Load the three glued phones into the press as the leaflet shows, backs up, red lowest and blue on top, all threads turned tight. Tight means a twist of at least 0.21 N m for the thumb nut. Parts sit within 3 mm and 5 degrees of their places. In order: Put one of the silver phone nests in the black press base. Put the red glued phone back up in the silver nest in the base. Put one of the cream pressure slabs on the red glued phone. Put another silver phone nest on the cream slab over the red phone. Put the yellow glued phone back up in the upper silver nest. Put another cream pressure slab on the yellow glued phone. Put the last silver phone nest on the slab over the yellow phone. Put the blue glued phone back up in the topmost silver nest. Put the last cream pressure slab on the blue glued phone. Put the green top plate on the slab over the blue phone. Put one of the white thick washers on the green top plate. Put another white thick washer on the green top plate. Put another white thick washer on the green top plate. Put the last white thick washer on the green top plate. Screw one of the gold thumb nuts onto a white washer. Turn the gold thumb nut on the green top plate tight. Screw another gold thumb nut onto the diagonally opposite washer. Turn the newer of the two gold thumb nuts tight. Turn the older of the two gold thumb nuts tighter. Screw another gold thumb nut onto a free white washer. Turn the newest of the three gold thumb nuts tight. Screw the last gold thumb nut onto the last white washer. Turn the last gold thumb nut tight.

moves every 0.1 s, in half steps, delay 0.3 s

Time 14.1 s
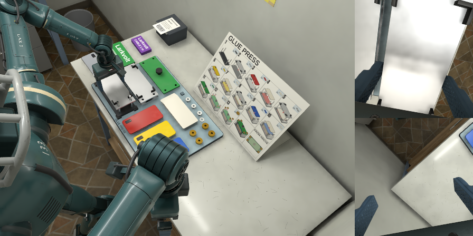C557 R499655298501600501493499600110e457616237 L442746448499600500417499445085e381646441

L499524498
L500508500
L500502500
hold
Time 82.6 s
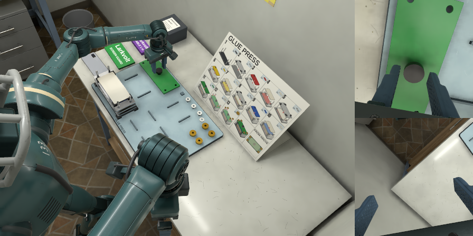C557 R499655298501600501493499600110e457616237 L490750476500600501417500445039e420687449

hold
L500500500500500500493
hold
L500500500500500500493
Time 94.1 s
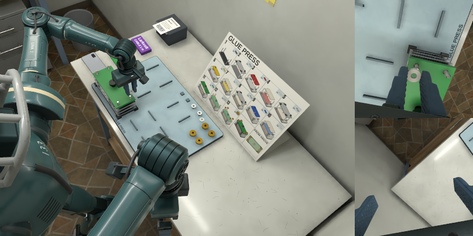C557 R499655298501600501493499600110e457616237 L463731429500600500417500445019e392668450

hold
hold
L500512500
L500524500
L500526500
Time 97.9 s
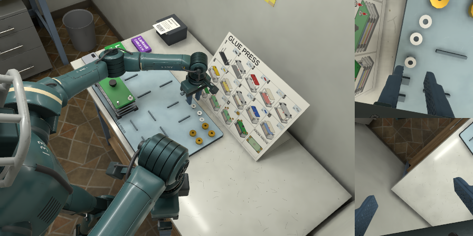C557 R499655298501600501493499600110e457616237 L527747433499600500417500445031e451694433

L501500502
hold
hold
hold
L500510500
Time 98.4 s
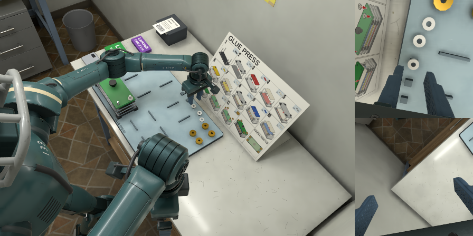C557 R499655298501600501493499600110e457616237 L528747433500600501417501445031e452694432

L500524500
L500538500
L500542500
L500536500
L500522500500500500493
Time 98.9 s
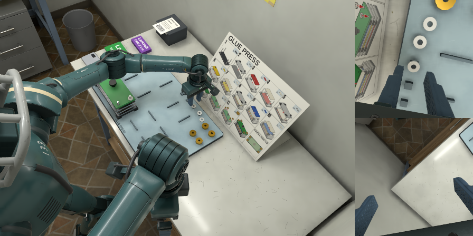C557 R499655298501600501493499600110e457616237 L528751433500600501417501445031e452695432

hold
L500502500
L500500500500500500493
hold
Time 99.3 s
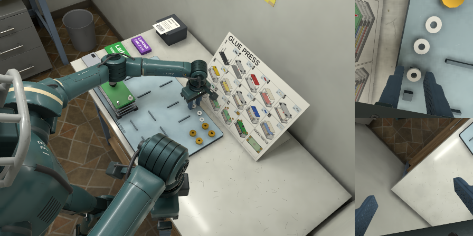C557 R499655298501600501493499600110e457616237 L528757433500600501417500445025e453698431

L500500500500500500493
hold
L500500500500500500493
L500498500500500500504
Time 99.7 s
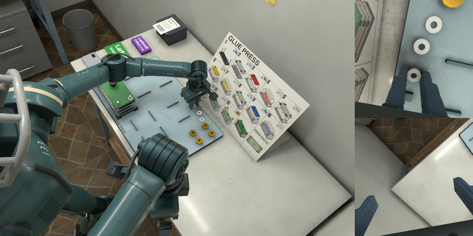C557 R499655298501600501493499600110e457616237 L528757433500600501417500445019e453698431

L500488500
L497476499
L479470497
L455470494
L428470490
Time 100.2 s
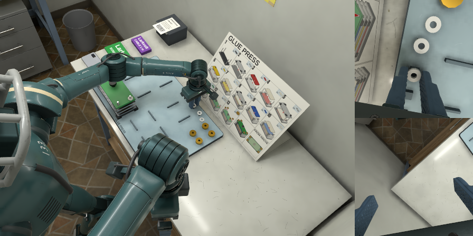C557 R499655298501600501493499600110e457616237 L528756433500600501417501445019e452698431

L409470487
L396470486
L391470485
L391470485
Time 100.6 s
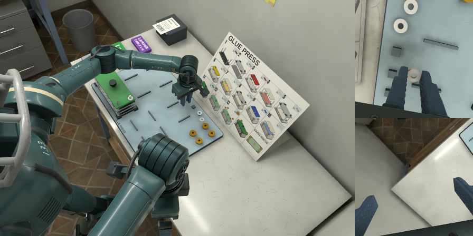C557 R499655298500600501493499600110e457616237 L516749431501600501417501445019e443695438

L391470485
L392470483
L392470483
L393470485
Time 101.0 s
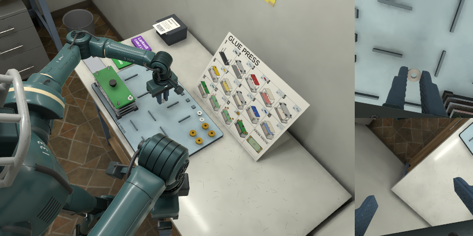C557 R499655298500600501493499600110e457616237 L492742428501600501417501445019e422688448

L393470485
L403474486e409436484
L419478487
L446484491
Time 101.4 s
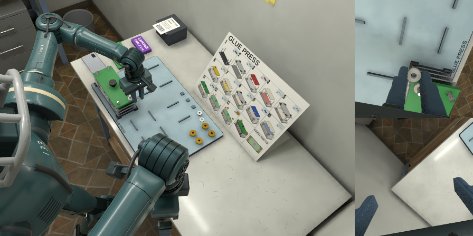C557 R499655298500600501493499600110e457616237 L468736424500600500417501445019e401674451

L468490495
L484496498
hold
hold
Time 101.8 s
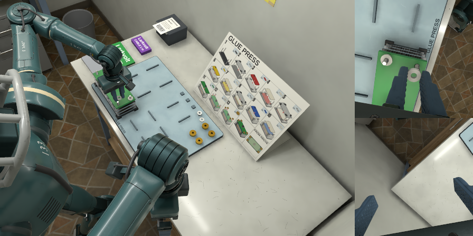C557 R499655298501600501493499600110e457616237 L452731422500600500417500445019e384662447

hold
hold
L500512500
L500524500
L500526500
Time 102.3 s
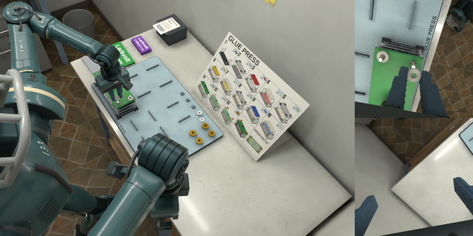C557 R499655298501600501493499600110e457616237 L451731422500600500417500445019e382661446

L500524500
L500522500
L500520500
L500520500
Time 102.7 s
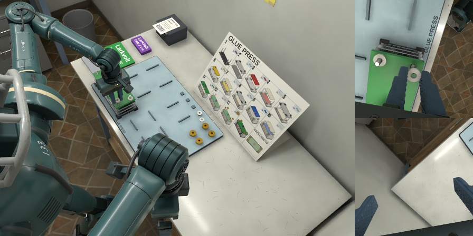C557 R499655298501600501493499600110e457616237 L451736421500600500417500445019e383661447

L500518500
L500512500
hold
hold
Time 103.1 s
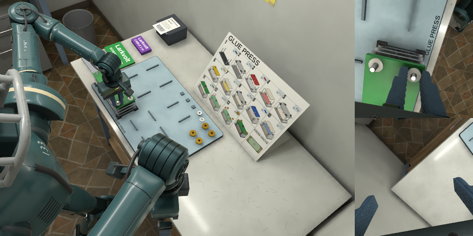C557 R499655298501600501493499600110e457616237 L451740421500600500417500445019e384662447

L500500500500500500510
L500500500500500500509
hold
hold
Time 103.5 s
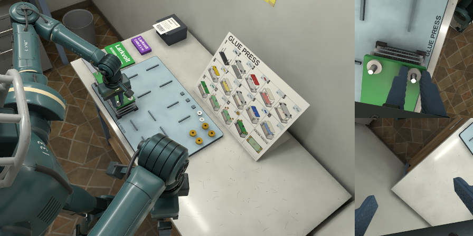C557 R499655298501600501493499600110e457616237 L451741421500600500417500445019e385662447

L500498500
L500486500
L504472499
L520458501
L540454502500500500503
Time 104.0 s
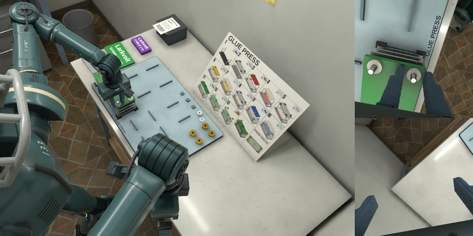C557 R499655298501600501493499600110e457616237 L451741421500600499417500445028e385662447

L572476502
L599504503
L613522503
L616526504
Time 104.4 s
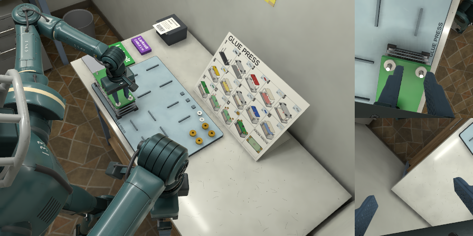C557 R499655298501600501493499600110e457616237 L458732422500600500417500445031e387664448

L618526503
L618524503e607562476
L618526503e606544467
L619526504e605536458
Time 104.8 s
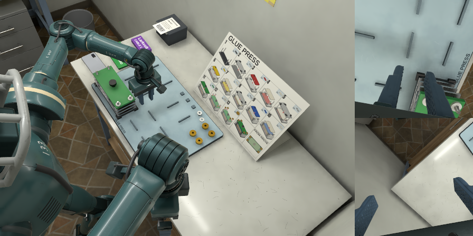C557 R499655298501600501493499600110e457616237 L482736423500600500417499445031e410681451

L619526504e599532450
L614524505
L606524503
L592520503
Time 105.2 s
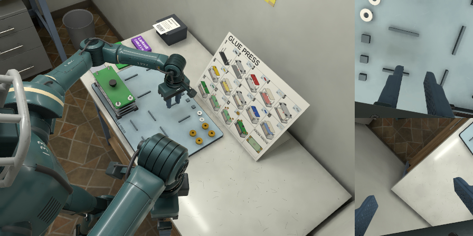C557 R499655298501600501493499600110e457616237 L508742423499600500417499445031e434692444

L567514506
L539508505
L519504504
hold
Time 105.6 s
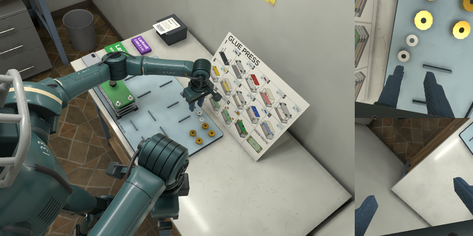C557 R499655298501600501493499600110e457616237 L530747424499600500417499445031e454695430

hold
hold
hold
L501510502
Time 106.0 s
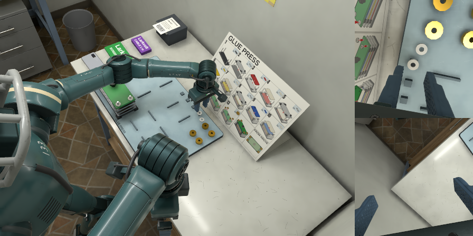C557 R499655298501600501493499600110e457616237 L534747424500600501417500445031e458695426

L501522502
L498536501
L500544500
L500536500
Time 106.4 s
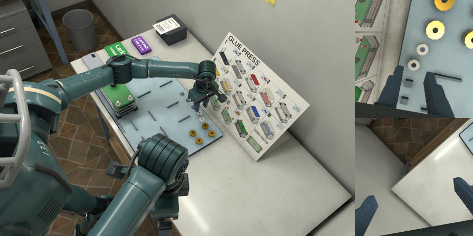C557 R499655298501600501493499600110e457616237 L534749424500600501417501445031e458695426

L500520500500500500493
L500510500
L500504500500500500493
L500500500500500500493
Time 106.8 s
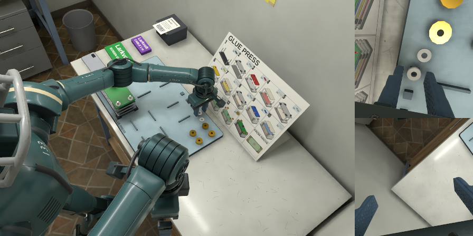C557 R499655298501600501493499600110e457616237 L534757425500600501417501445030e458698425

L500500500500500500493
hold
L500498500500500500493
L500488500500500500504
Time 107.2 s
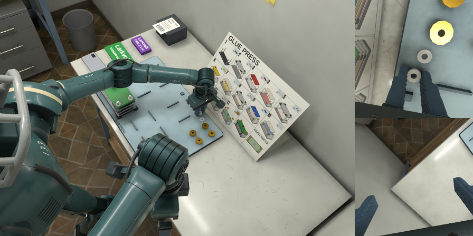C557 R499655298501600501493499600110e457616237 L534757425500600501417501445019e458699425

L497476502
L478470510
L456470520
L429476534
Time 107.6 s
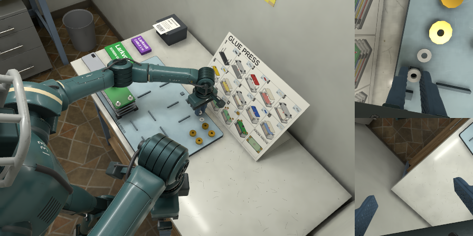C557 R499655298501600501493499600110e457616237 L534756425500600501417501445019e458698425

L410478542
L400478546
L397478548
L395476549
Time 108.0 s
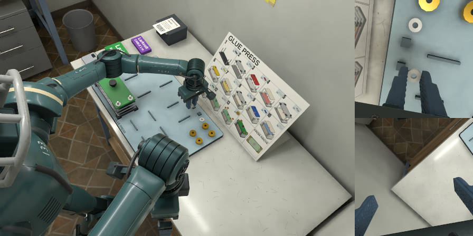C557 R499655298500600501493499600110e457616237 L521750430500600501417501445019e449696434

L396476546
L394478547
L397478548
L395476549
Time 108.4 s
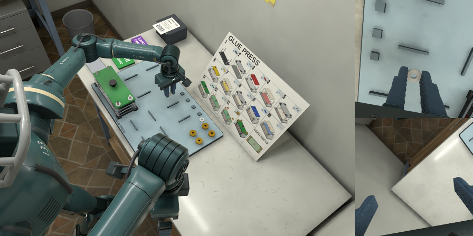C557 R499655298500600501493499600110e457616237 L499745440500600501417501445019e427691447

L397476548
L394478547
L397478548
L399476547e416440472
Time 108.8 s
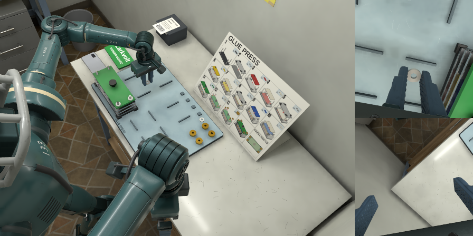C557 R499655298500600501493499600110e457616237 L475740451500600500417500445019e404677451

L399476547
L408480543
L423484535
L444488528
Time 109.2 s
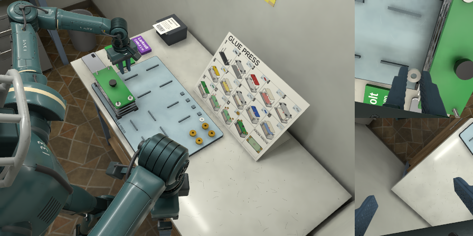C557 R499655298500600501493499600110e457616237 L452735461500600500417500445019e384661447

L468492517
L486496507
hold
hold
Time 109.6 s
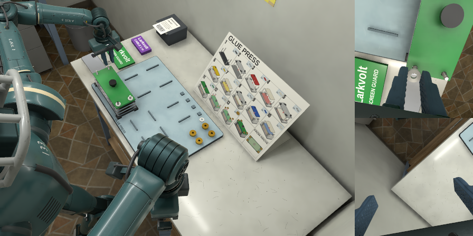C557 R499655298501600501493499600110e457616237 L437731468500600500417500444019e372653440

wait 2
L500514500
L500526500
L500528500
L500524500
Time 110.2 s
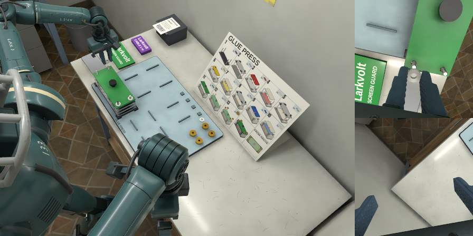C557 R499655298501600501493499600110e457616237 L436731468499600500417499444019e371653440

L500522500
L500520500
L500520500
L500518500
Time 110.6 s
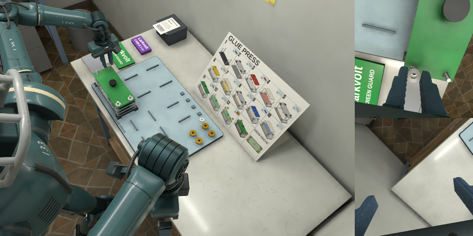C557 R499655298501600501493499600110e457616237 L436737468499600500417499444019e373653441

L502510499
hold
hold
L500500500
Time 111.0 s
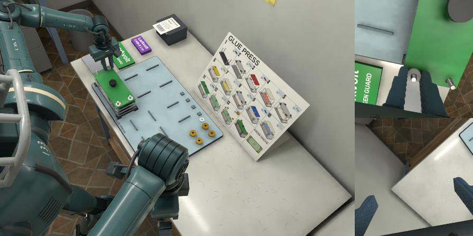C557 R499655298501600501493499600110e457616237 L436741468499600500417499444019e374654441

L500502500500502500510
L500500500500500500509
L500500500500500500500
hold
L500498500
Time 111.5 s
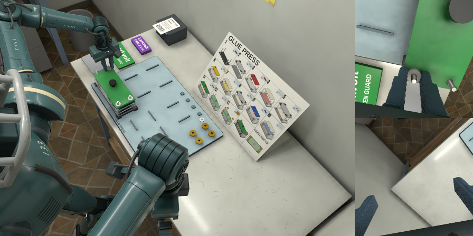C557 R499655298501600501493499600110e457616237 L436741468499600500417499445021e374654442

L500486500
L503474498
L519464489
L540462480500500500503
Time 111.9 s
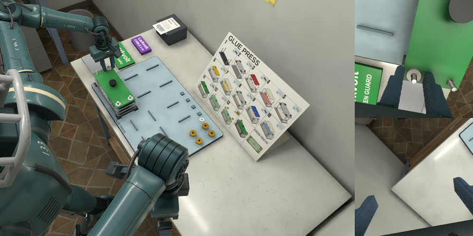C557 R499655298501600501493499600110e457616237 L436741468499600500417499445028e374654442

L569482466e533524521
L591506453e558542533
L604518447e572552536
L607520444e583564533
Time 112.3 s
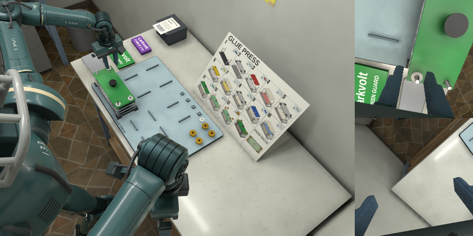C557 R499655298501600501493499600110e457616237 L443734465500600500417500445031e375654442

L606520446
L606518446
L607518444
L607518444
